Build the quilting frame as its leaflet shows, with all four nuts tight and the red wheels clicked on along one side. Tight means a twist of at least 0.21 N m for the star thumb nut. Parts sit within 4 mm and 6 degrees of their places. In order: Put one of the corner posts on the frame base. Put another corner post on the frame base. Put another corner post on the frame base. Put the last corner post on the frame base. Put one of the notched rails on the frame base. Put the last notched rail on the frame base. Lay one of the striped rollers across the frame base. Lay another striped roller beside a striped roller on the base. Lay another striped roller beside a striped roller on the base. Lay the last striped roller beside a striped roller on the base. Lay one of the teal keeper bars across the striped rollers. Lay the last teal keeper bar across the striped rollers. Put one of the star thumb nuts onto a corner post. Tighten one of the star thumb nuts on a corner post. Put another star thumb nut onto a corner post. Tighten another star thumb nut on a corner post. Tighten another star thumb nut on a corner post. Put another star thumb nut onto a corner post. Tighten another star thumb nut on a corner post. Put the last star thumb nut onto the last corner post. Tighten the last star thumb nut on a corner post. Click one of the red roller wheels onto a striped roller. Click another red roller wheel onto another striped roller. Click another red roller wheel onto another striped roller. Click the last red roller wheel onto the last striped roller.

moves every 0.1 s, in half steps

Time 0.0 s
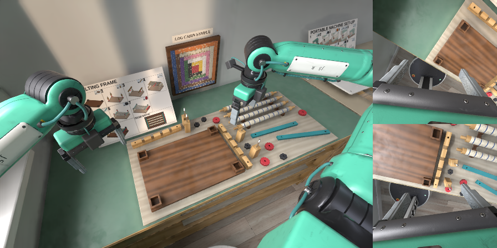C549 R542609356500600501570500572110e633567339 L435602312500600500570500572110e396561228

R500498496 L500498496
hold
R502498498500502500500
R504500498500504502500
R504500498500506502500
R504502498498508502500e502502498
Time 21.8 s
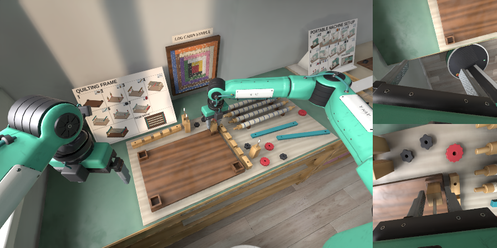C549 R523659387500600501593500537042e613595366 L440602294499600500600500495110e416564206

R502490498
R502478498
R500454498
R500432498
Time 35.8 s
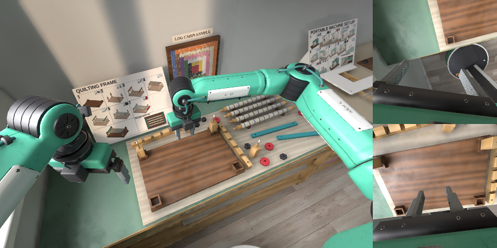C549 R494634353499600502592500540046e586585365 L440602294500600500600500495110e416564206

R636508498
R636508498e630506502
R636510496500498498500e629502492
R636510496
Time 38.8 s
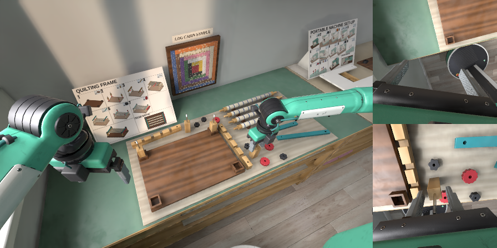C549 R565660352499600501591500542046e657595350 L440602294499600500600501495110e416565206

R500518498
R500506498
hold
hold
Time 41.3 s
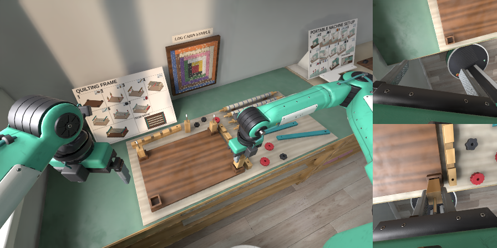C549 R543652336501600501593499538027e631594362 L440602294499600500600501495110e416564206

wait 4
R502498498
hold
R502498498
hold
hold
hold
R500500498
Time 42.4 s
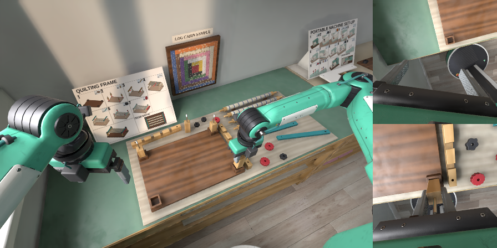C549 R543653336501600501592499538027e631594362 L440602294500600500600500495110e416564206

hold
R502502498
R502504496
R500506496
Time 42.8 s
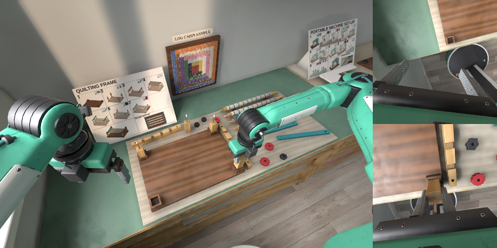C549 R544654336501600501592499538027e631594362 L440602294500600500600500495110e416564206

R500508498
R500508500
R500510498
R500510498
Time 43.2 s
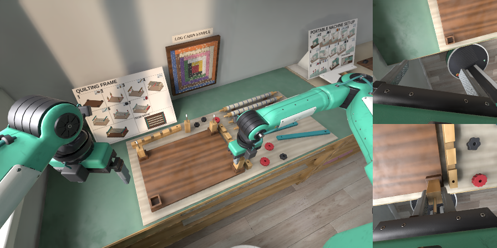C549 R543656336501600501592499538027e631595362 L440602294500600500600500495110e416564206

R500508496
R500508496
R500508498
R500510498
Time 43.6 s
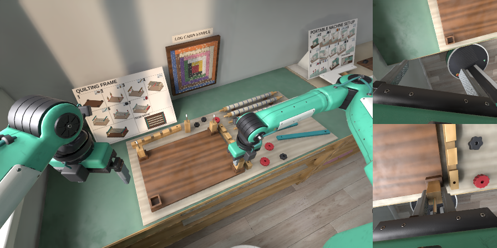C549 R543658336501600501592499538027e631596362 L440602294500600500600500495110e416564206

R500508498
hold
hold
R500498498
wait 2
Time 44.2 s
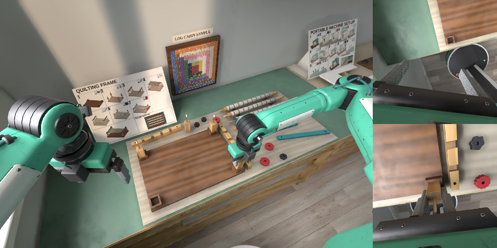C549 R543659336501600501592499538027e631597362 L440602294500600500600500495110e416564206

hold
R500498498500500500515
hold
hold
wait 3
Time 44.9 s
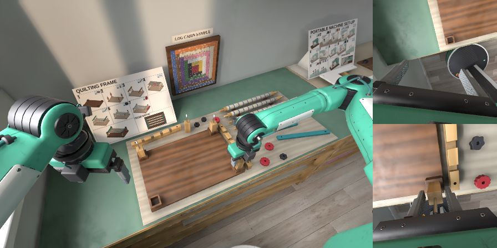C549 R543659336501600501592499538042e631597362 L440602294500600500600500495110e416564206

R502492498 L494488500
R502482498 L484476503
R500460498 L472458509
R500436498 L459442514
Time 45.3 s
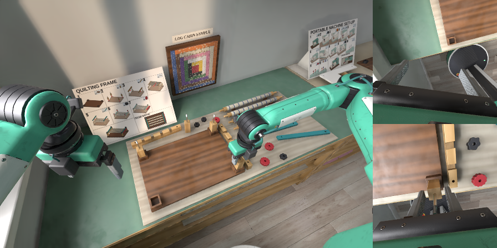C549 R543653336501600501592499538042e631595362 L435595296500600500600500495110e416563207

R500410498 L447424519e521456521
R496396504500502500504 L441416523e529442523
R481406519500504500500 L445418521e531444525
R464430536500506500500 L453432518e531450525
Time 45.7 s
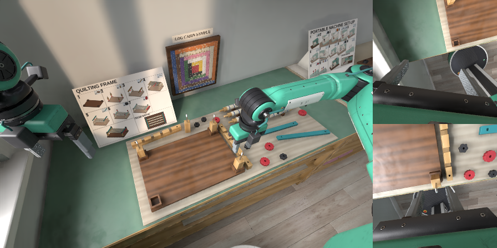C549 R541634339500600501593500536046e630588362 L424579301500600500600500495110e421553211

R443462559500508500500 L465452512e525464521
R428488577500510500500 L476470507e515482517
R418504586500512500500 L490486502
R414510592502512502500 L496494498
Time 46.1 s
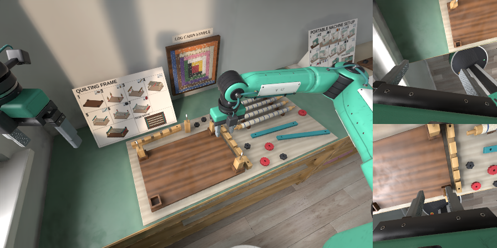C549 R526632356501600500596499529046e619586365 L419574303500600500600500495110e425547214

R414512592502512502500e424498508
R414512592502514502500e416498506
R413510594502514500500
R415514594502512500500
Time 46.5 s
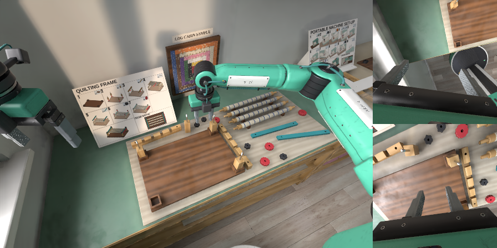C549 R507634376500600500598500520046e601586366 L419573302499600500600501495110e425547214

R420518588502512502500
R426518581504512502500
R441522563504508502500
R460526542502506500500
